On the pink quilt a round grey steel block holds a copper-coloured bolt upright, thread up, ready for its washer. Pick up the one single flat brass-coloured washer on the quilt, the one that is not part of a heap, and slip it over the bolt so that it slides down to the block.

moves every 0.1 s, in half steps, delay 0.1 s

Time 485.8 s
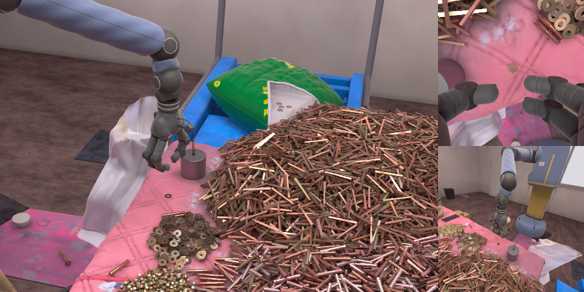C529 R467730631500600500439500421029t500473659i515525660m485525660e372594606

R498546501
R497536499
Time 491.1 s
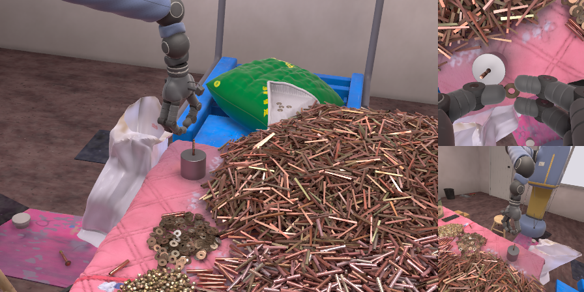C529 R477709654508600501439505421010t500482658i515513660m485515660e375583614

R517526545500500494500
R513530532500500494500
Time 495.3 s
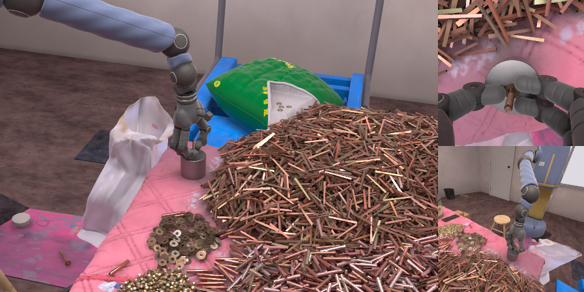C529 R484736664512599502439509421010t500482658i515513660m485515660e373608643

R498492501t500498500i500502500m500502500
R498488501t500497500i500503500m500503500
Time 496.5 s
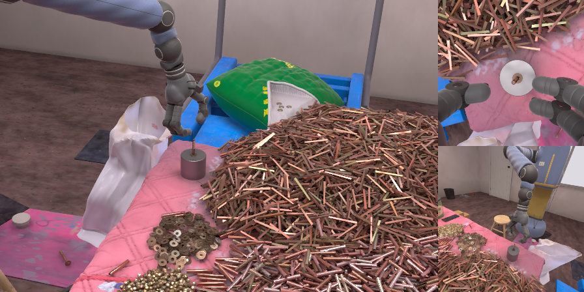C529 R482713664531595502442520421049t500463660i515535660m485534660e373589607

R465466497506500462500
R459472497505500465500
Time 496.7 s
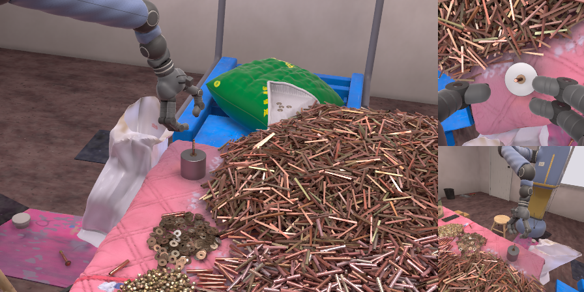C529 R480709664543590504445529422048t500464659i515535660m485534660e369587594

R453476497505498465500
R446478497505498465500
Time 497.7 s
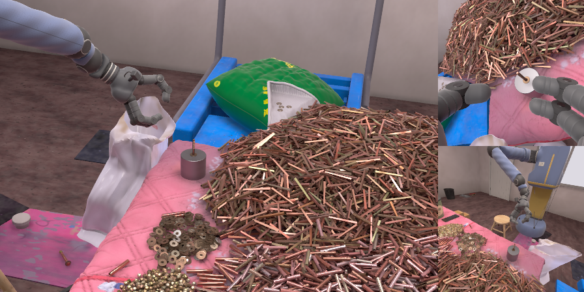C529 R461699662579561508465555424048t500464659i515535660m485534660e355588564

R501500502
hold
hold
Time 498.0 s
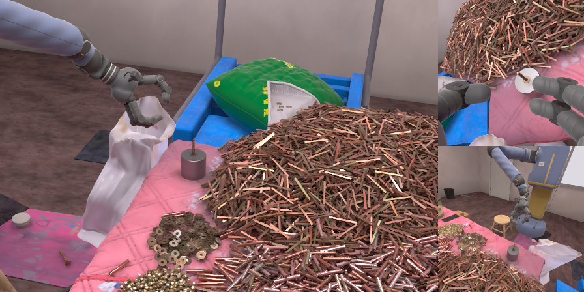C529 R461700662579561509466555424048t500464659i515535660m485534660e355588564

R501500502
hold
hold
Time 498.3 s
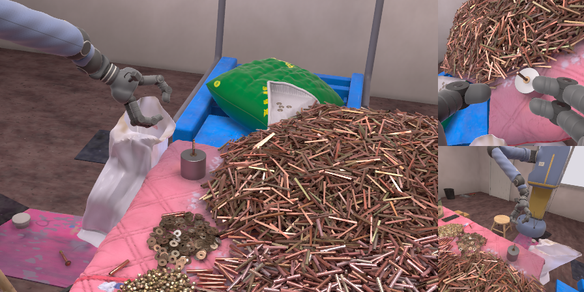C529 R461700662579561509466555424048t500464659i515535660m485534660e355588564

R499500503
hold
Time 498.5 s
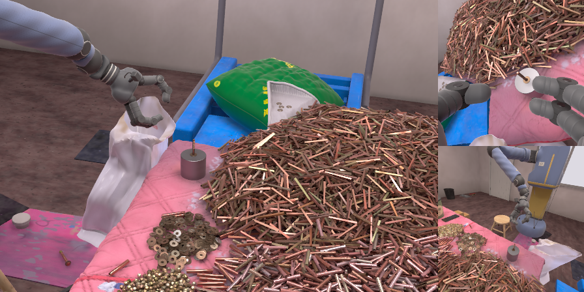C529 R461700662579561509466555424048t500464659i515535660m485534660e355588564

hold
hold
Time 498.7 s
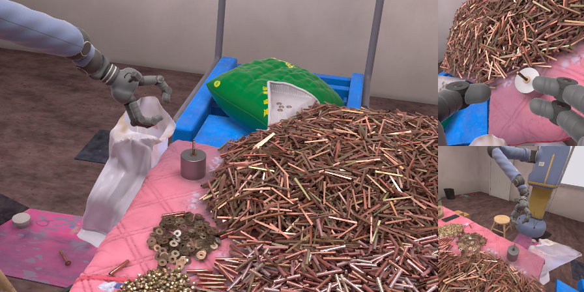C529 R461700662579561509466555424048t500464659i515535660m485534660e355588564

hold
hold
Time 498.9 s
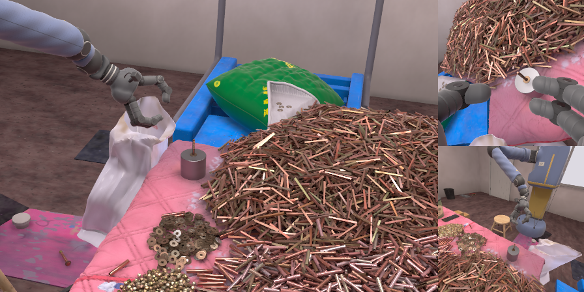C529 R461700662579561509466555424048t500464659i515535660m485534660e355588564

done
